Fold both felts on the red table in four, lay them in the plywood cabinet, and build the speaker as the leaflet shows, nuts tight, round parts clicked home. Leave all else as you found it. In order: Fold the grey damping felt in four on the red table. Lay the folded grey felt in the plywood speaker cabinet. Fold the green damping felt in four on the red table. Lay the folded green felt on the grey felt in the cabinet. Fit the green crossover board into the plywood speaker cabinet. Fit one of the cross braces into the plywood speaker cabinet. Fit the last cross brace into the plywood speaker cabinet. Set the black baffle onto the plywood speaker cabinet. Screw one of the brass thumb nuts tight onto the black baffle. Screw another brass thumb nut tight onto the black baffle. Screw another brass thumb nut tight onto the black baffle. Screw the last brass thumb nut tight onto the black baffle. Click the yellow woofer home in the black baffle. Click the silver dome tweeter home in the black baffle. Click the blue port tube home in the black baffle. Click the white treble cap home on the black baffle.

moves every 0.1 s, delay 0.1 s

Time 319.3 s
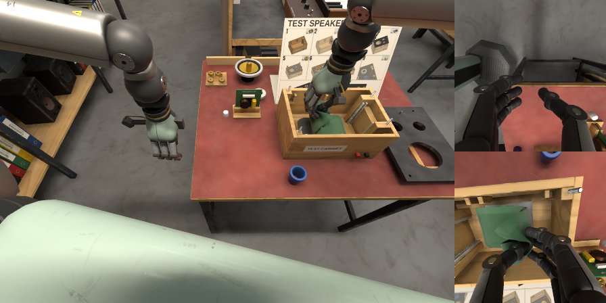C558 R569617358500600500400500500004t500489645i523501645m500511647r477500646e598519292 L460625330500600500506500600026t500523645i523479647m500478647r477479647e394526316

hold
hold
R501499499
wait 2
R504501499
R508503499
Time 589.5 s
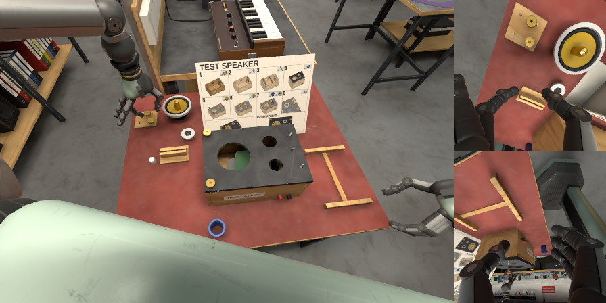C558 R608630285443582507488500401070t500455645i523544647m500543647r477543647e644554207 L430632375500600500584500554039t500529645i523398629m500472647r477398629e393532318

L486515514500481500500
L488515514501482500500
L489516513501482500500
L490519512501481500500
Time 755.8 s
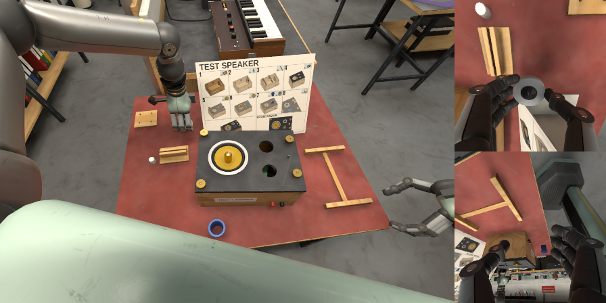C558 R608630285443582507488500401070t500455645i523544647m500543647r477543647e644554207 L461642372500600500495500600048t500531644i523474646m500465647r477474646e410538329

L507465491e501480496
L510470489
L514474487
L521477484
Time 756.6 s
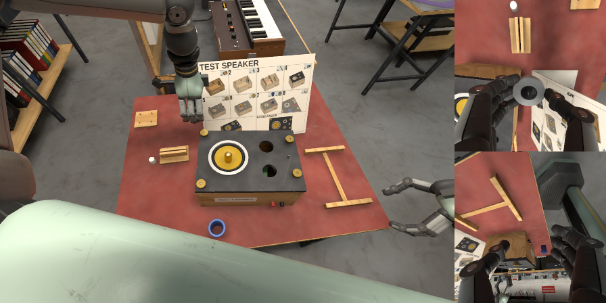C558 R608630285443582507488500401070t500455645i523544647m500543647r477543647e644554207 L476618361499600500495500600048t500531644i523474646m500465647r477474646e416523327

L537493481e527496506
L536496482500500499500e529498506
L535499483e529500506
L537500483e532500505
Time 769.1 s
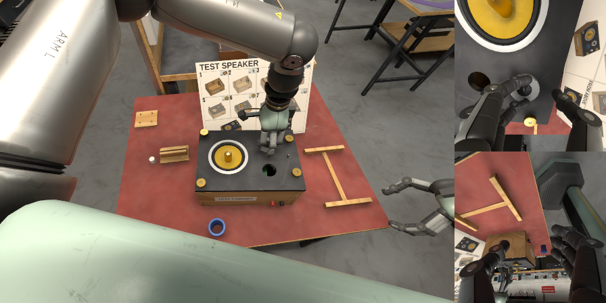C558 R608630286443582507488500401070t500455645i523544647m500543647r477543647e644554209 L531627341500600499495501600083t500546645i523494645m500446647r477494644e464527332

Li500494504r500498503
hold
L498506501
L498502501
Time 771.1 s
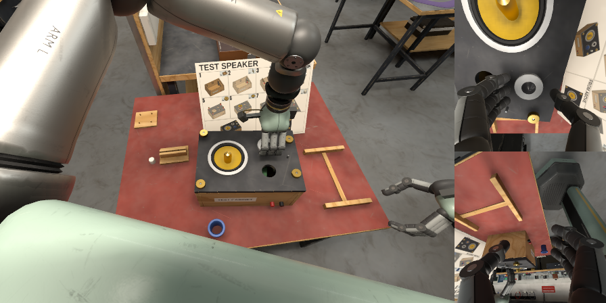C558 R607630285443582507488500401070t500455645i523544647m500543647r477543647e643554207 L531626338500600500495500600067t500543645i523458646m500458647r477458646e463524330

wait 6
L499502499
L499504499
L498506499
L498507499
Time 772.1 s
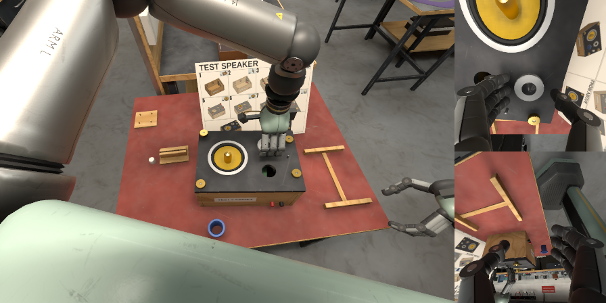C558 R607630285443582507488500401070t500455645i523544647m500543647r477543647e643554207 L531627338500600500495500600068t500544645i523458646m500458647r477457646e463525330

L499506499
L499504500
L499502500
hold
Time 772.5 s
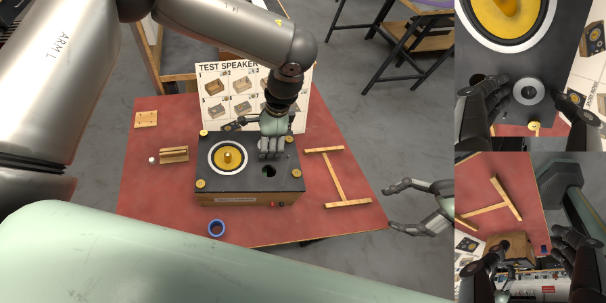C558 R607630285443582507488500401070t500455645i523544647m500543647r477543647e643554207 L531630338500600500495500600068t500544645i523458646m500458647r477457646e464527331

hold
Lt500496500i500504500m500503500r500504500
Lt500493500i500507500m500507500r500507500
Lt500490500i500510500m500510500r500510500
L498500499t500488500i500511500m500512500r500511500
Lt500488500i500512500m500512500r500512500
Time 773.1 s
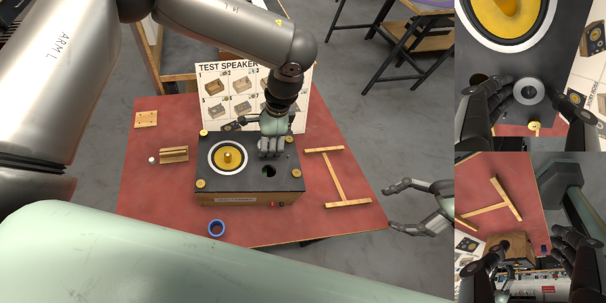C558 R607630285443582507488500401070t500455645i523544647m500543647r477543647e643554207 L531630338500600499495501600056t500537645i523465646m500463647r477465646e464527331

Lt500495500i500512500m500499500r500512500
Lt500494499i500501500m500504499r500501500
Lt500482494i500503498m500511497r500505498
Lt500470489i500509496m500518496r500511496
Lt500469488i500512496m500520496r500514496
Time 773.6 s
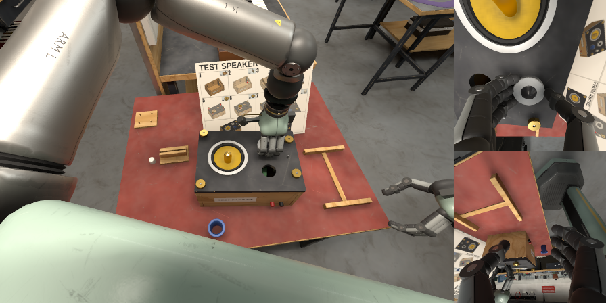C558 R607631285443582507488500401070t500455645i523544647m500543647r477543647e643554207 L531630338500600499495501600050t500532645i523474646m500464647r477471646e463527331

Lt500468488i500513497m500523495r500516496
Lt500469488
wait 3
L499499499
hold
hold
L498498499
hold
L499497499
hold
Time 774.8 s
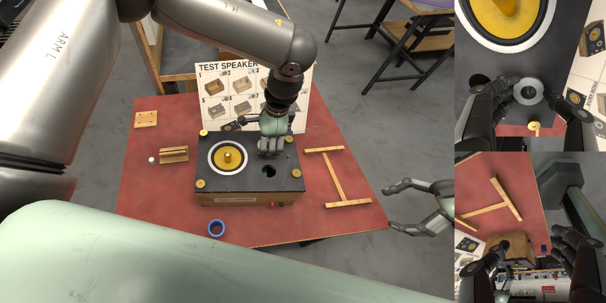C558 R607630285443582507488500401070t500455645i523544647m500543647r477543647e643554207 L531629338500600500495500600049t500531644i523475646m500465647r477472646e463527331

hold
L499498499t500476492i500509497m500517497r500512497
Lt500492498i500503499m500506499r500504499
L498499499t500501500i500499500m500499500r500499500
L498498499
L499495499i500499500m500499500r500499500
L499490499t500500499i500499500
L499483497t500502500i500497500m500497500r500497500
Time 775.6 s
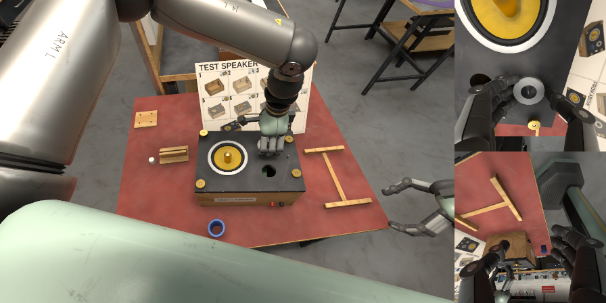C558 R607630285443582507488500401070t500455645i523544647m500543647r477543647e643554207 L531629338500600500495500600053t500533644i523474646m500463647r477470646e463526331

L499479495t500507500i500490500m500494500r500492500
L498486495t500510501i500486501m500491500r500489500
L498495498i500488500r500490500
Lt500506500i500493500m500497500
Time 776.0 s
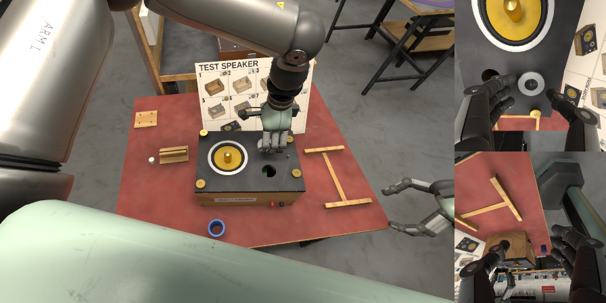C558 R607630285443582507488500401070t500455645i523544647m500543647r477543647e643554207 L531622336500600500495500600062t500538644i523465646m500458647r477464646e462523330

hold
L499499498t500502500m500501500
L499498491i500499500m500502500
L499496482m500503500
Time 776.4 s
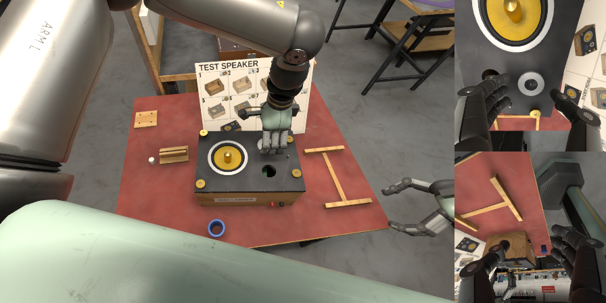C558 R607631285443582507488500401070t500455645i523544647m500543647r477543647e643554207 L531622336500600499495500600071t500543645i523459646m500455647r477458646e462523330

L499495473
L499495465
L498495462e504495497
L497496463e506495496
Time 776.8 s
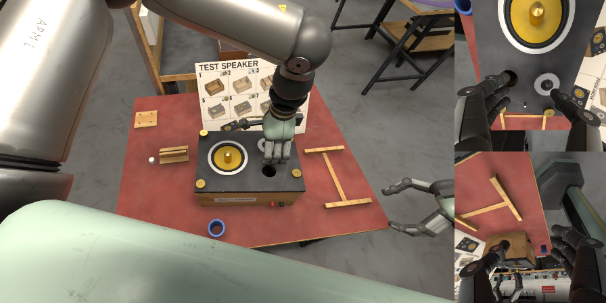C558 R607630285443582507488500401070t500455645i523544647m500543647r477543647e643554207 L531620325500600500495500600069t500544645i523458646m500457647r477458646e462522329

L496498463
L496498462
L495499460
L494501459
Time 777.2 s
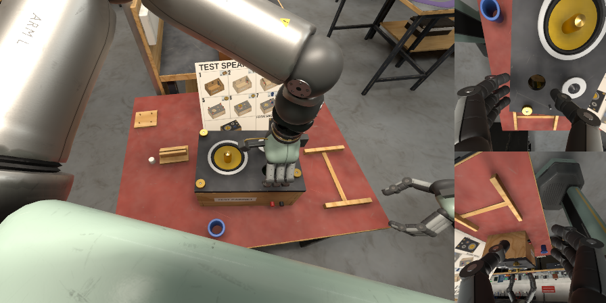C558 R607630285443582507488500401070t500455645i523544647m500543647r477543647e643554207 L530619309500600500495500600069t500544645i523458646m500457647r477458646e464520328

L492502458
L490503459e513500496
L488504465
L486505472
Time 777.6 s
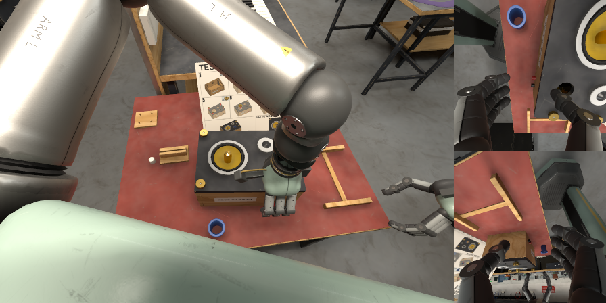C558 R607630285443582507488500401070t500455645i523544647m500543647r477543647e643554207 L527620292500600500495500600069t500544645i523458646m500457647r477458646e469520327

L484510481
L482517488
L479525492
L477531493
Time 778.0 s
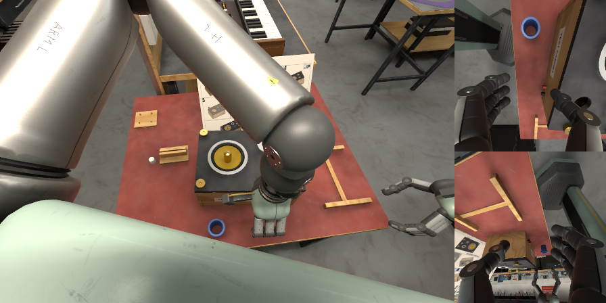C558 R607630285443582507488500401070t500455645i523544647m500543647r477543647e643554208 L521625283500600500495500600069t500544645i523458646m500457647r477458646e471523327

L475533494
L474531495
L472528495
L472525496
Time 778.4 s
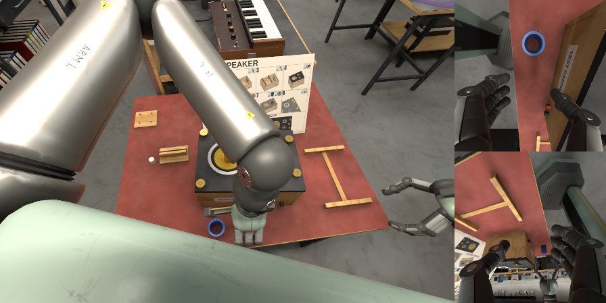C558 R607630285443582507488500401070t500455645i523544647m500543647r477543647e643554207 L510640281499600500495500600069t500544645i523458646m500457647r477458646e470534331

L470522496e488517507
L469517496e485512507
L473511497
L479506498
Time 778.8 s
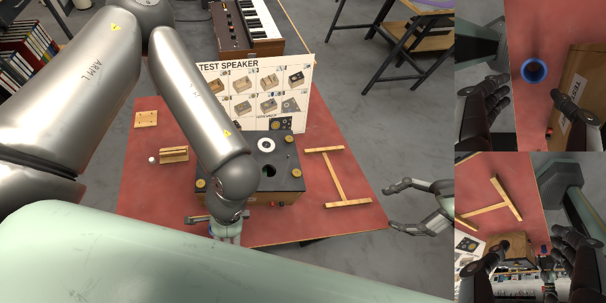C558 R607630285443582507488500401070t500455645i523544647m500543647r477543647e643554207 L498649279500600500495500600069t500544645i523458646m500457647r477458646e466542333

L489502499
hold
hold
hold
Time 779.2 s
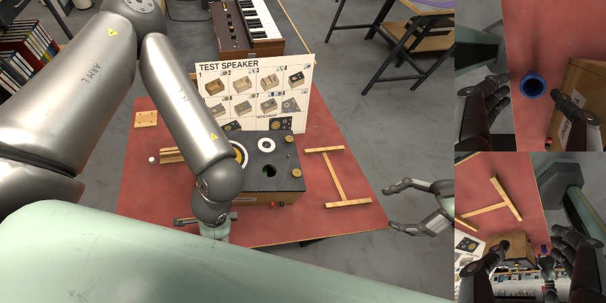C558 R607630285443582507488500401070t500455645i523544647m500543647r477543647e643554207 L493651279500600500495500600069t500544645i523458646m500457647r477458646e463544334

L498500501
L498502502
L498504503
L498506502
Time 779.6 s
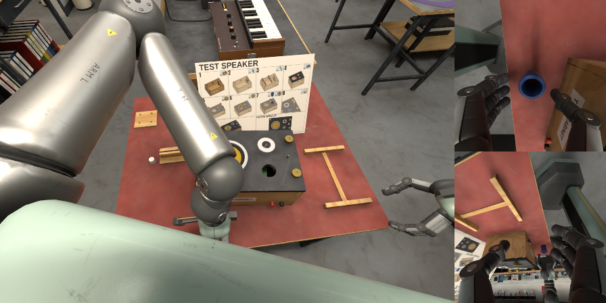C558 R607630285443582507488500401070t500455645i523544647m500543647r477543647e643554207 L493652280499600500495500600069t500544645i523458646m500457647r477458646e462544335

L498507501
L499507500
L499506500
L499504499
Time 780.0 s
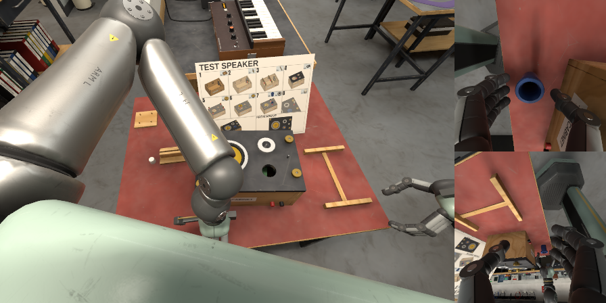C558 R607630285443582507488500401070t500455645i523544647m500543647r477543647e643554207 L492655281499600500495500600069t500544645i523458646m500457647r477458646e461547335

L499502499
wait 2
Lt500498500i500502500m500502500r500502500
Lt500495500i500505500m500505500r500505500
Lt500491500i500509500m500508500r500509500
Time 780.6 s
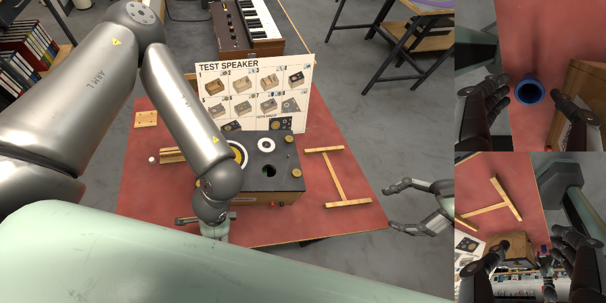C558 R607630285443582507488500401070t500455645i523544647m500543647r477543647e643554207 L492656281499600500495500600068t500544645i523458646m500458647r477458646e461548335

Lt500489500i500511500m500510500r500511500
Lt500488500i500511500m500511500r500512500
Lt500488500i500511500m500512500r500512500
Lt500498500i500502500m500501500r500503500
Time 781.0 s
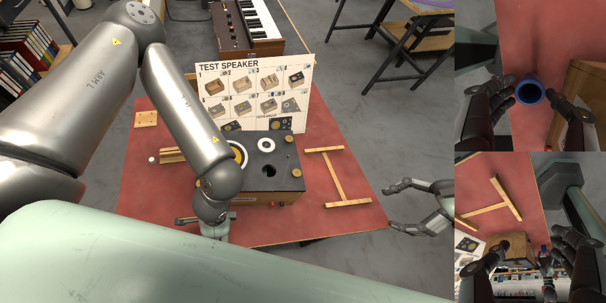C558 R607630285443582507488500401070t500455645i523544647m500543647r477543647e643554207 L492656281499600500495500600049t500534645i523469646m500467647r477469646e461548335

Lt500491497i500502499m500506498r500501499
Lt500481494i500505498m500512497r500505498
Lt500475491i500510497m500517496r500510497
Lm500519496
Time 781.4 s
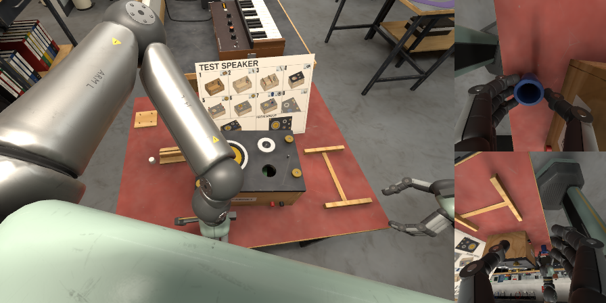C558 R607630285443582507488500401070t500455645i523544647m500543647r477543647e643554207 L492656281499600500495500600046t500530644i523474646m500466647r477474646e461548335

Lt500476491i500511497m500522494r500512497
Lt500476492m500523495
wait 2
L499497499
L499494500
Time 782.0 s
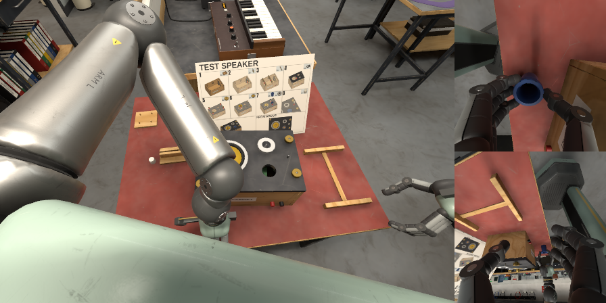C558 R607630285443582507488500401070t500455645i523544647m500543647r477543647e643554207 L492656281499600500495500600044t500529644i523476645m500467647r477476645e461548335

L499493500
L501492499
L505490499
L510488500
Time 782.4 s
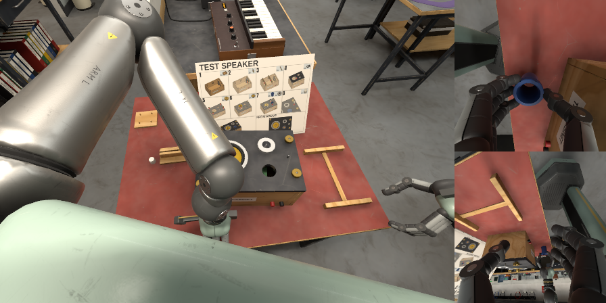C558 R607630285443582507488500401070t500455645i523544647m500543647r477543647e643554207 L493653281499600500495500600044t500529644i523476645m500467647r477476645e461545335

L514487500
L516486500
L510490500
L503496500
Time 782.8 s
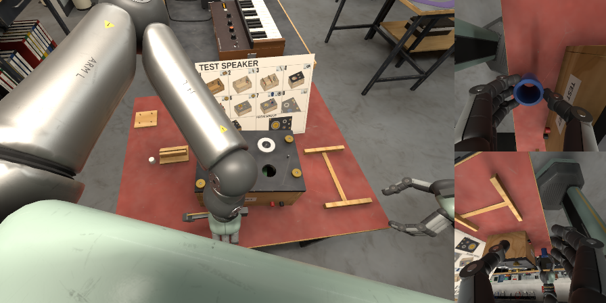C558 R607630285443582507488500401070t500455645i523544647m500543647r477543647e643554207 L499647281499600500495500600044t500529644i523476645m500467647r477476645e464540334

hold
hold
L504495499
L511490499
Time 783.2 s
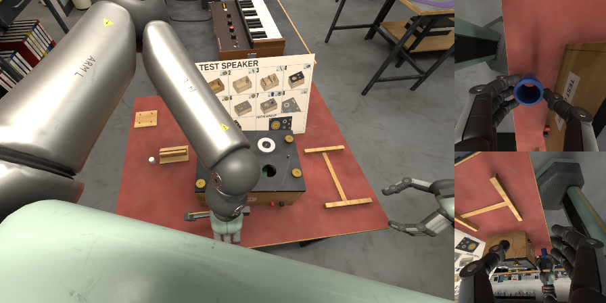C558 R607630285443582507488500401070t500455645i523544647m500543647r477543647e643554207 L500647281499600500495500600044t500529644i523476645m500467647r477476645e465540333

L517483499e509484495
L521478499e509480494
L521476500e508480493
L520475501e506481493
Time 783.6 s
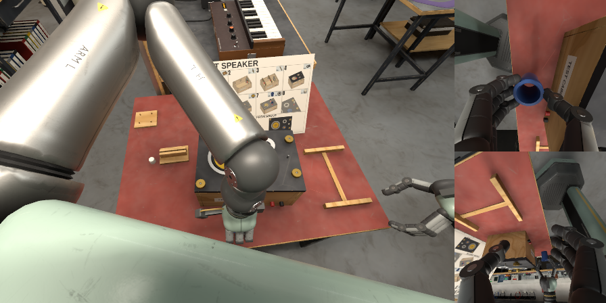C558 R607630285443582507488500401070t500455645i523544647m500543647r477543647e643554207 L508639281499600500495500600044t500529644i523476645m500467647r477476645e468533331

L518471502e502479493
L518467503
L517465504
L516467505
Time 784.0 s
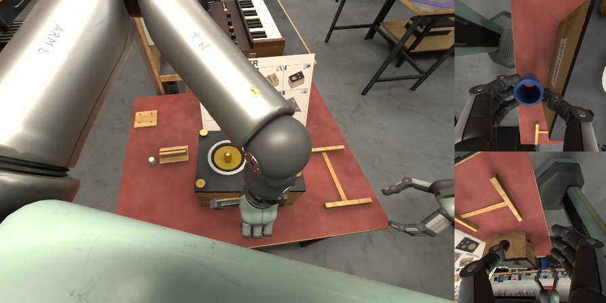C558 R607630285443582507488500401070t500455645i523544647m500543647r477543647e643554207 L517625282499600500495500600044t500529644i523476645m500467647r477476645e469524328

L515473506
L514480508
L513488513
L511494518
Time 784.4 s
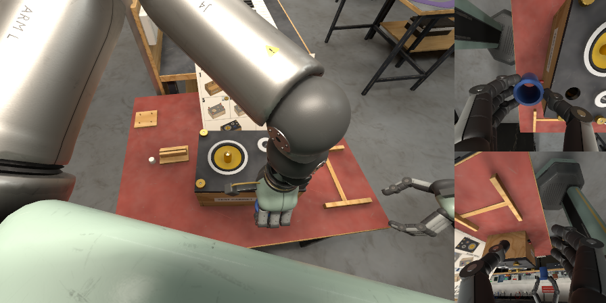C558 R607630285443582507488500401070t500455645i523544647m500543647r477543647e643554208 L524615286499600500495500600044t500529644i523476645m500467647r477476645e468517326

L509497526
L508498533e493498501
L507499536e493498501
L507500536
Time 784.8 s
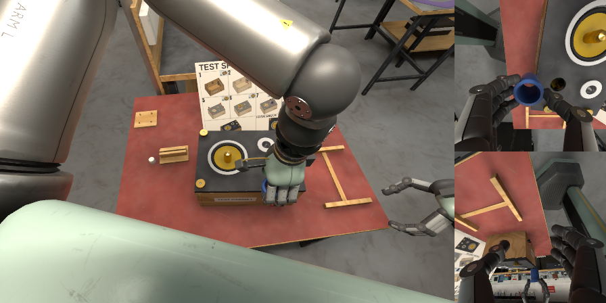C558 R607630285443582507488500401070t500455645i523544647m500543647r477543647e643554207 L528614298499600499495501600044t500529644i523476645m500467647r477476645e466516326

L505503533
L503507529
L502509523
L501508516
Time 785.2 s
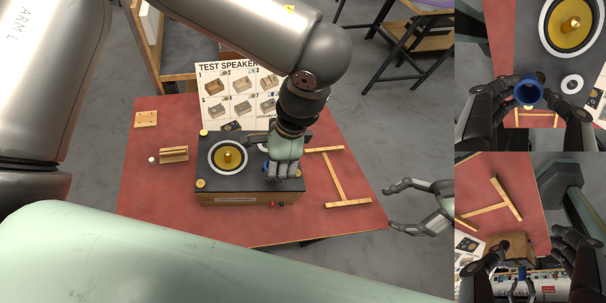C558 R607630285443582507488500401070t500455645i523544647m500543647r477543647e643554207 L531616312500600499495501600044t500529644i523476645m500467647r477476645e464517327

L500505507
L499501501
hold
hold
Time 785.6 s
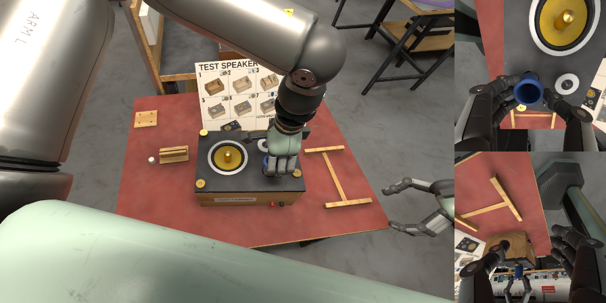C558 R607630285443582507488500401070t500455645i523544647m500543647r477543647e643554207 L531618315500600499495501600044t500529644i523476645m500467647r477476645e464519328

L498500501
L498502503
L498503502
L498503500
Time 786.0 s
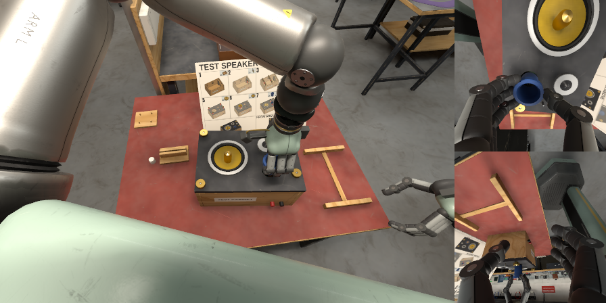C558 R607630285443582507488500401070t500455645i523544647m500543647r477543647e643554207 L531618316500600500495500600044t500529644i523476645m500467647r477476645e463519328

L499503499
L499503498
L499503498
L498503499
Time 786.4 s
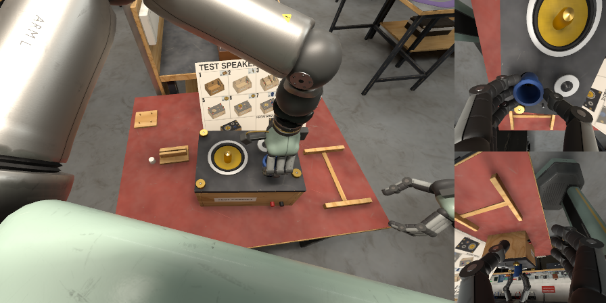C558 R607630285443582507488500401070t500455645i523544647m500543647r477543647e643554207 L531620316500600500495500600044t500529644i523476645m500467647r477476645e464520329

L498503499
hold
hold
L498501499
L499500498
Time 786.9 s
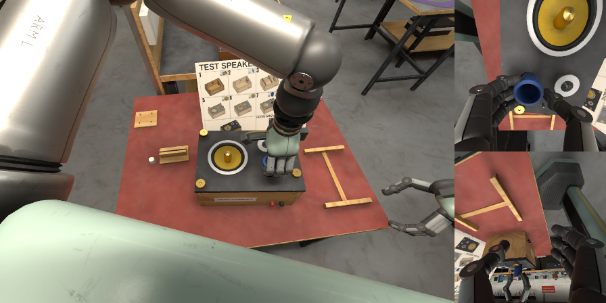C558 R607630285443582507488500401070t500455645i523544647m500543647r477543647e643554208 L531620317500600500495500600044t500529644i523476645m500467647r477476645e464521329

hold
hold
L498502497i500510498m500523494r500510498
L499503497
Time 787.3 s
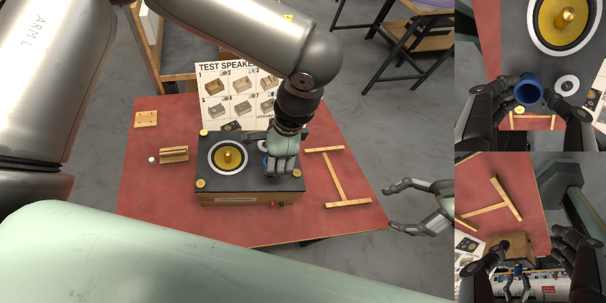C558 R607630285443582507488500401070t500455645i523544647m500543647r477543647e643554207 L531620316500600500495500600044t500529644i523476645m500467647r477476646e464520328

L498503498
L498503499
hold
hold
L498500499
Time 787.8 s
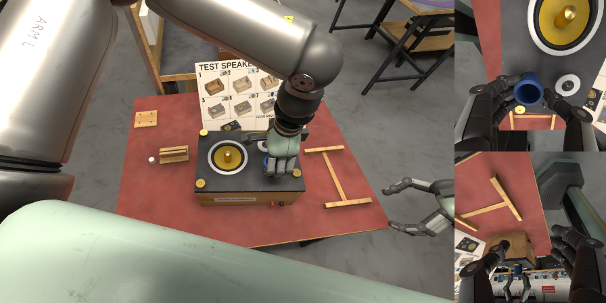C558 R607630285443582507488500401070t500455645i523544647m500543647r477543647e643554207 L532620316500600500495500600044t500529644i523476645m500467647r477476646e464521329

L498497499
L499497498499500498500
L499498498499500497500
L498499499499499498500
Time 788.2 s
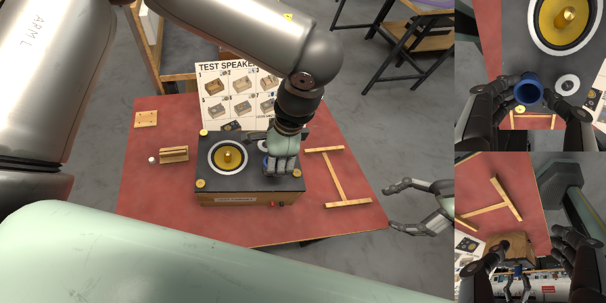C558 R607630285443582507488500401070t500455645i523544647m500543647r477543647e643554207 L532619316500600499495501600044t500529644i523476646m500467647r477476646e463521329

hold
hold
hold
hold
L497500499
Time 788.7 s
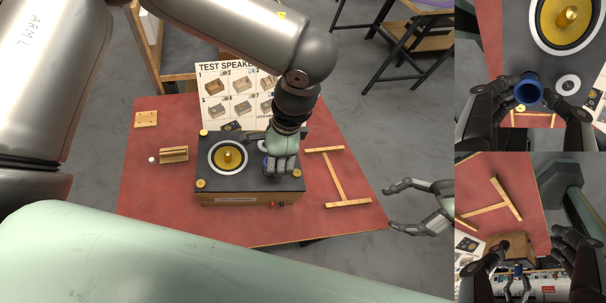C558 R607630285443582507488500401070t500455645i523544647m500543647r477543647e643554207 L532619316502600499494502600044t500529644i523476646m500467647r477476646e462521329

hold
L498501499
L499503499
L499504499
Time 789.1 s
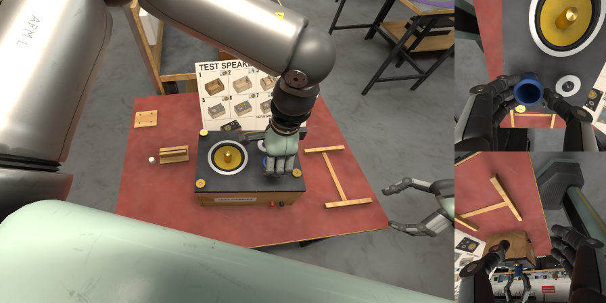C558 R607630285443582507488500401070t500455645i523544647m500543647r477543647e643554207 L531620316502600499494502600044t500529644i523476646m500467647r477476646e462521329

hold
hold
hold
L499501500
L499503500
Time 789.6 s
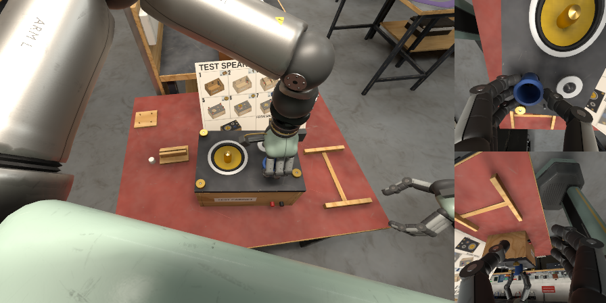C558 R607630285443582507488500401070t500455645i523544647m500543647r477543647e643554207 L531621316502600498494502600044t500529644i523476646m500467647r477476646e462522329

L499504499
L499505499
L498507499
L498507499e503502500
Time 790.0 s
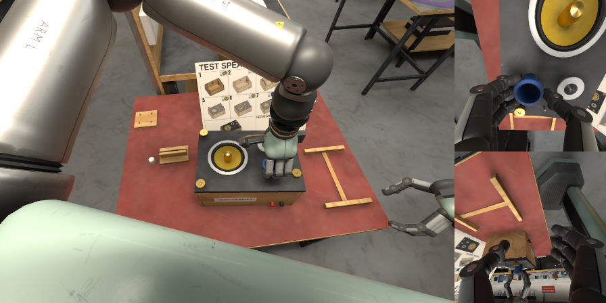C558 R607630285443582507488500401070t500455645i523544647m500543647r477543647e643554207 L531623316502600499494502600044t500529644i523476646m500467647r477476646e463523330

L498507499
L499506499
L499506499
L499506500
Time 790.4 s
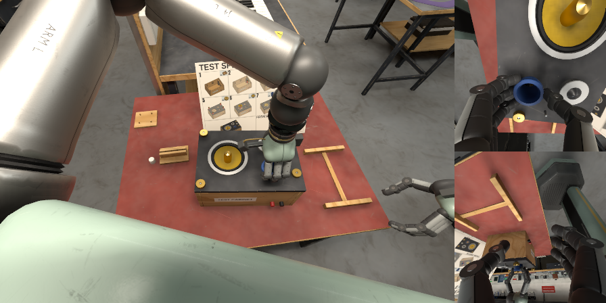C558 R607630285443582507488500401070t500455645i523544647m500543647r477543647e643554207 L531626316502600499494502600044t500529644i523476646m500467647r477476646e463525330

L499505500
L499504499t500477493r500510497
hold
hold
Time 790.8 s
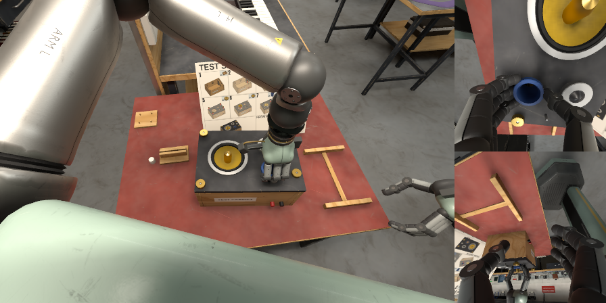C558 R607630285443582507488500401070t500455645i523544647m500543647r477543647e643554207 L531629316502600499494502600044t500529644i523476646m500467647r477476646e464526330

hold
Lt500487497i500505499m500512498r500505499
Lt500499500i500499500m500500501r500500501
Lt500501500m500499500r500499500
Li500499500
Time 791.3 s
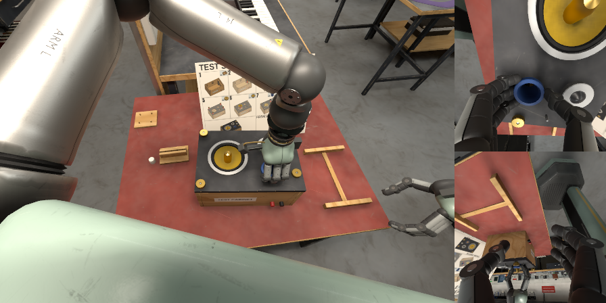C558 R607630285443582507488500401070t500455645i523544647m500543647r477543647e643554207 L531629316502600499494502600046t500530645i523476646m500466647r477476646e464526331

Li500499500m500500499r500499500
Lt500500499i500499500m500499500r500499500
Lt500504500i500494500m500495500r500494500
Lt500509500i500487500m500491500r500486500
